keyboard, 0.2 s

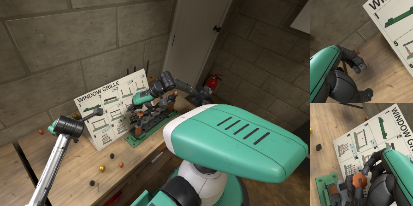R 18 607 510, 5 100 -1, -100 5 -1, 16, tips 17 25 107, 17 66 108, 6 45 63, -10 43 56, -22 42 51. L -244 602 359, 0 100 2, 71 1 -71, 39, tips 15 -20 124, 24 -74 126, 7 -74 125, -10 -40 66, -21 -39 59. Base. Camera 815, 11 71 69, 99 -15 0

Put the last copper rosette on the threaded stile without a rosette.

R> d1 f5 s1 j2 x15
